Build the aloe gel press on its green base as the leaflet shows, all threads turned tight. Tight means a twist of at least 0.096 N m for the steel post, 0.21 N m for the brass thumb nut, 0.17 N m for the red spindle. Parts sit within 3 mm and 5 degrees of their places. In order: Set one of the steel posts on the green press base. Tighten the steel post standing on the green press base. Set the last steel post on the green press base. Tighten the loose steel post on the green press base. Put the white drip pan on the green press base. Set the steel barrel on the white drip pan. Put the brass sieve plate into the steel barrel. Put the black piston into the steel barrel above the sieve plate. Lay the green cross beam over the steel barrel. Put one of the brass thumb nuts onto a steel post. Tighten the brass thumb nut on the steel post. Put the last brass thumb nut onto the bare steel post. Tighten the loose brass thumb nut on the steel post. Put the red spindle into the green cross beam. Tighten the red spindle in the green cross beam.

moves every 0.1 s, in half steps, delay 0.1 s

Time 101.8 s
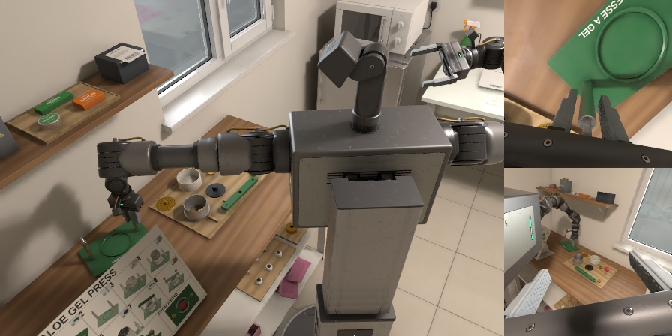C542 R615651522401515497491462592110e711683479 L370772487500600500401500510030e399664447

L500500500500378500500
L501498502500406500470
L501500497500454500500
L500500500
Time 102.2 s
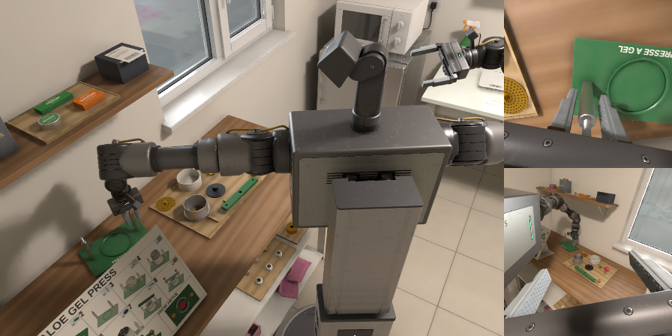C542 R615651522401515497491462592110e711683479 L371772487500600500421500438030e399665446

hold
hold
hold
hold
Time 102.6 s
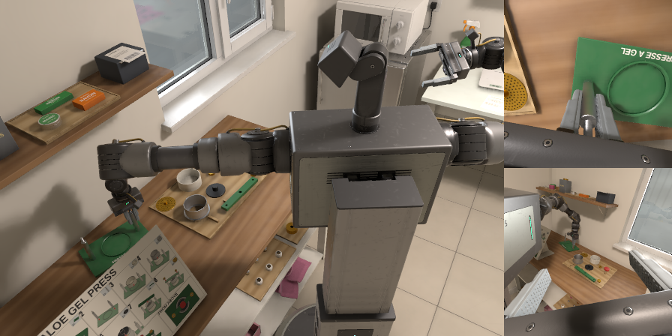C542 R615651522401515497491462592110e711683479 L371772487500600500421500438017e399665446

hold
L499500498500526500500
L499500498500574500500
L499500498500610500500
L499500498500620500500
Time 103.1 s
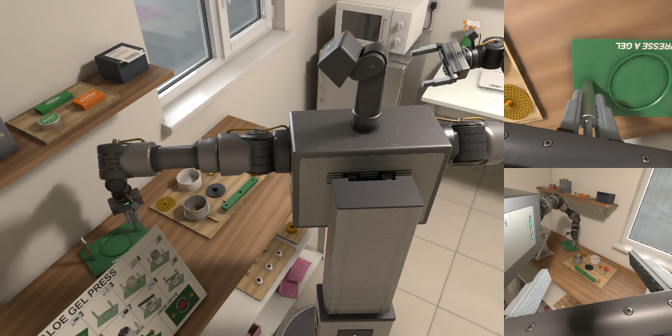C542 R615651522401515497491462592110e711683479 L371772487500600500405500469017e399665447

L497500499500622500500
L497500499500622500500
L497500499500620500500
L497500499500622500500
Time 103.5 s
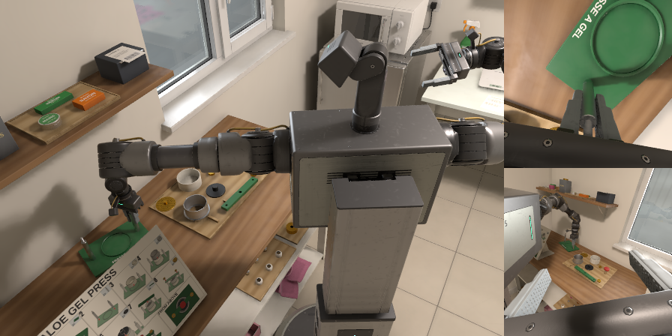C542 R615651522401515497491462592110e711683479 L371772487500600500411500545017e399664447

L497500499500622500500
L497500499500622500500
L497500499500622500500
Re500498500 L497500499500622500500e501504496
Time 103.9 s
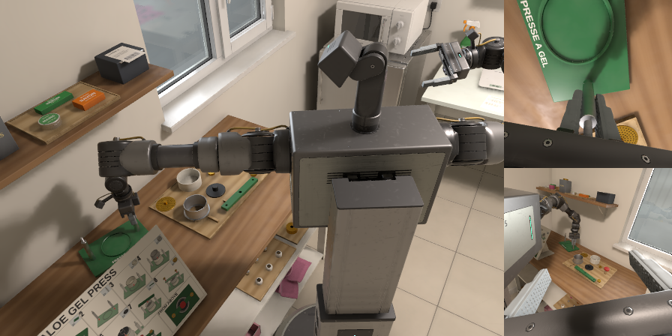C542 R615651522401515497491462592110e711683479 L371772487500600500491500600017e399664448

L497500499500622500500
L497500499500620500500
L499500498500622500500
L499500498500622500500
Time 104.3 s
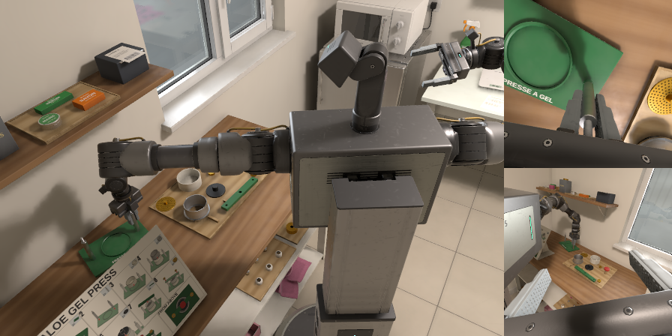C542 R615651522401515497491462592110e711683479 L371772487500600500564500577017e399664447

L497500499500622500500
L499500498500622500500
L499500498500622500500
L499500498500622500500
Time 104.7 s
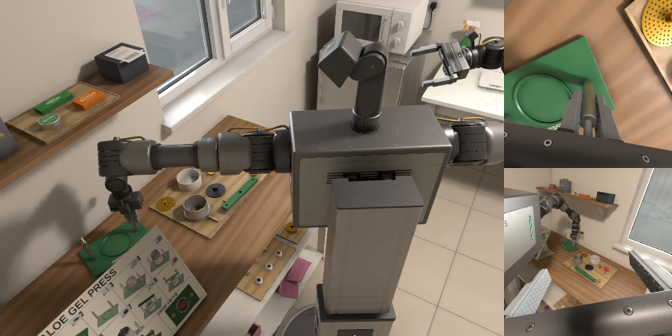C542 R615651522401515497491462592110e711683479 L371772487500600500600500498017e399664448

L499500498500620500500
L499500498500622500500
L499500498500596500500
L499500498500548500500
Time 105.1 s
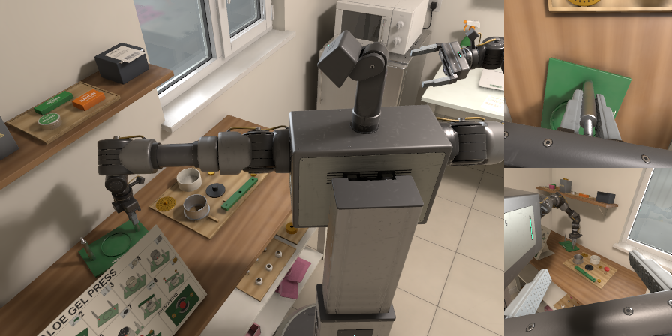C542 R615651522401515497491462592110e711683479 L371772487500600500560500420017e399663448

hold
hold
L499500498500500500513
hold
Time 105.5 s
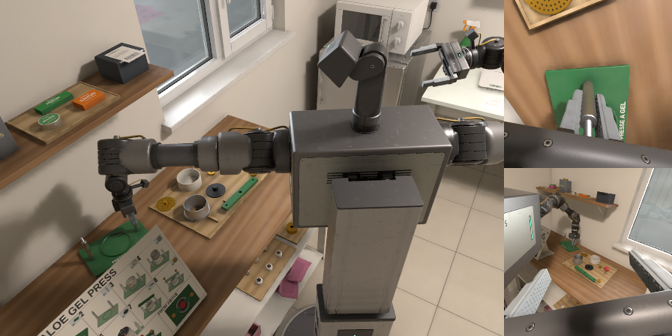C542 R615651522401515497491462592110e711683479 L371772487500600500542500409017e399663448

hold
hold
L500500500500490500500
L501500502500450500500
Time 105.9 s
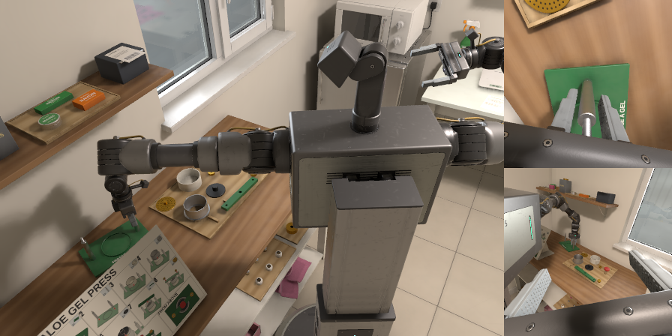C542 R615651522401515497491462592110e711683479 L370773486500600500543500410030e399663448

L501500502500406500500
L501500502500382500500
L500498500500378500500
L499498498500380500500e499506496
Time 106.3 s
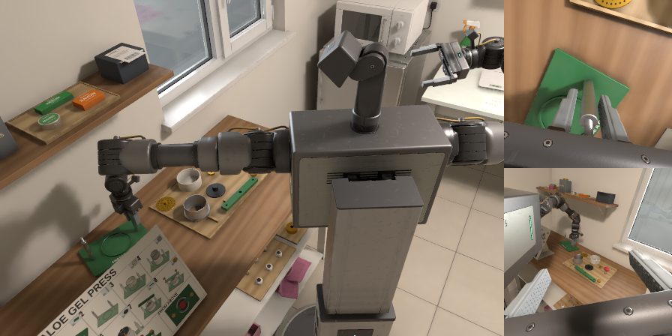C542 R615651522401515497491462592110e711683479 L371773487500600500595500467030e399663448

L499500498500378500500
L500500500500378500500
L500500500500378500500
L501500502500378500500
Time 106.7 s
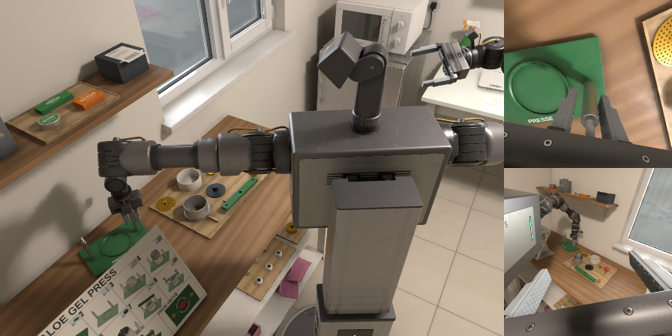C542 R615651522401515497491462592110e711683479 L370772487500600500590500544030e399664447

L501500502500376500500
L500500500500378500500
L499500498500378500500
L501500497500378500500
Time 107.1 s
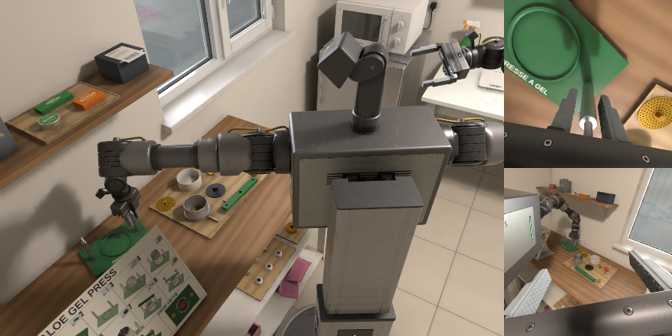C542 R615651522401515497491462592110e711683479 L370773487500600500522500598030e399664448

L502500499498378501500
L500498500498378501500
L501500502500380500500
L500500500500378500500
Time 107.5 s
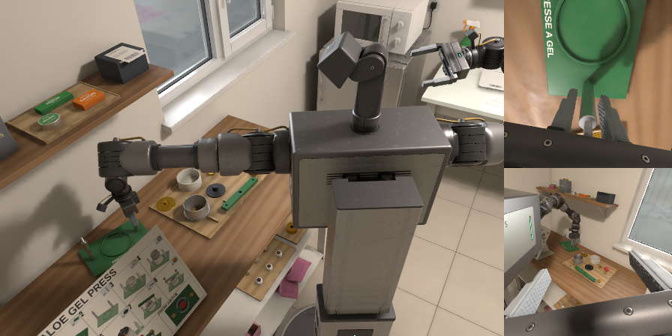C542 R615651522401515497491462592110e711683479 L371772487500600500429500570030e399664447

Re498500501 L500500500500378500500e500506494
L500500500500378500500
L501500502500378500500
L499500498500380500500
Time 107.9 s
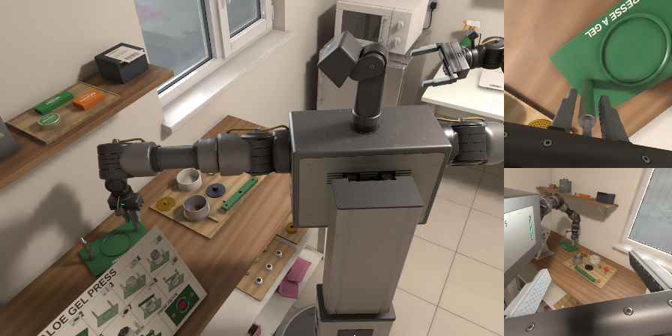C542 R615651522401515497491462592110e711684479 L371773487500600500401500487030e399665447

L500498500500388500470
L500498500500428500500
L500500500
hold
